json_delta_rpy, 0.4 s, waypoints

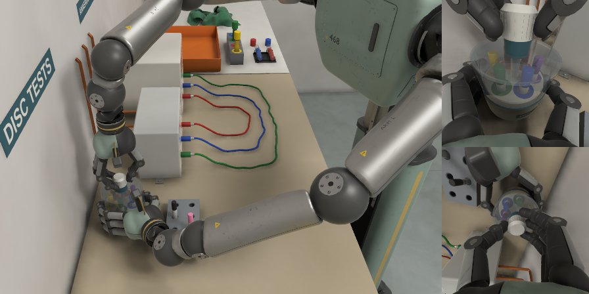R 667 -105 127, 1 1 -100, 100 -9 1, 26, tips 0 -20 144, 23 15 145, 0 24 147, -23 14 145. L 667 -107 38, 19 -95 -25, -98 -20 -2, 94, tips 0 54 145, 23 -55 147, 0 -58 147, -23 -59 147. Base. Camera 778 644 790, -35 -70 -62, -90 44 2

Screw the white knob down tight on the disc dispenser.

{"right": {"position": {"x": 1.7, "y": -2.3, "z": -0.5}, "rotation": {"roll": -0.3, "pitch": -0.1, "yaw": -4.6}, "grip": 0.22, "thumb": {"thumb_x": 0.0, "thumb_y": -1.2, "thumb_z": 0.1}, "index": {"index_x": 0.0, "index_y": 1.0, "index_z": 0.0}, "middle": {"middle_x": 0.0, "middle_y": 1.0, "middle_z": 0.1}, "ring": {"ring_x": 0.0, "ring_y": 1.0, "ring_z": 0.0}}, "left": {"position": {"x": 0.3, "y": 0.1, "z": -0.4}, "rotation": {"roll": 0.0, "pitch": 0.2, "yaw": 0.1}, "grip": 0.63, "thumb": {"thumb_x": 0.0, "thumb_y": -21.2, "thumb_z": -0.7}, "index": {"index_x": 0.0, "index_y": 10.9, "index_z": 0.8}, "middle": {"middle_x": 0.0, "middle_y": 11.2, "middle_z": 1.1}, "ring": {"ring_x": 0.0, "ring_y": 11.4, "ring_z": 0.7}}, "base": {"forward": 0.0, "left": -0.1, "turn_left": 0.0}}
